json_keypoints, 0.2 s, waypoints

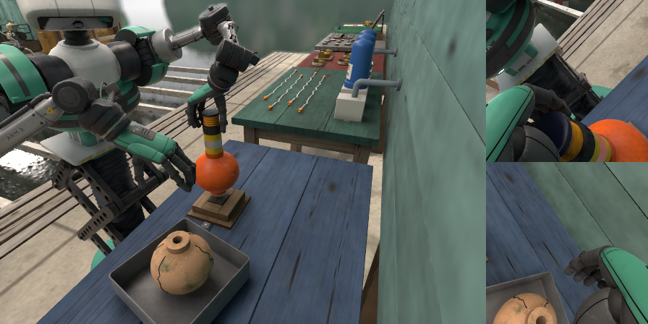R 491 -169 1009, 1 1 -100, 82 57 1, 80, tips 15 -1 124, 21 95 126, 3 94 126, -12 95 121, -27 94 107. L 426 81 1023, 0 1 -100, 99 -11 0, 66, tips 15 -6 125, 22 -87 126, 4 -87 126, -13 -88 122, -27 -88 110. Base. Camera 868 -473 1335, -45 72 -53, 86 51 -3
{"right": {"points": [489.9, -169.4, 1129.4, 449.5, -197.2, 1008.9, 531.8, -140.1, 1009.8], "thumb": [15.0, -0.9, 124.2], "index": [21.0, 94.6, 125.7], "middle": [3.5, 94.0, 125.8], "ring": [-12.5, 94.8, 121.4], "little": [-27.2, 93.9, 107.4]}, "left": {"points": [425.1, 80.2, 1142.6, 468.2, 76.9, 1022.8, 383.0, 86.0, 1022.5], "thumb": [14.8, -6.4, 124.6], "index": [21.5, -86.9, 125.8], "middle": [3.5, -87.2, 125.6], "ring": [-12.6, -87.5, 121.5], "little": [-27.1, -88.0, 109.6]}, "base": [0.0, 0.0, 0.000]}

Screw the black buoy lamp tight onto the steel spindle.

{"right": {"points": [489.7, -168.8, 1129.6, 449.3, -196.7, 1009.2, 531.6, -139.6, 1010.0], "thumb": [15.1, -0.8, 124.2], "index": [21.2, 94.4, 125.6], "middle": [3.5, 94.2, 125.8], "ring": [-12.4, 94.0, 121.8], "little": [-27.5, 96.0, 107.2]}, "left": {"points": [424.1, 80.9, 1143.3, 463.8, 98.7, 1023.4, 384.2, 65.8, 1023.1], "thumb": [14.8, -6.1, 124.6], "index": [21.5, -87.2, 125.8], "middle": [3.6, -87.4, 125.6], "little": [-27.4, -89.8, 109.5]}, "base": [0.0, -0.1, 0.000]}
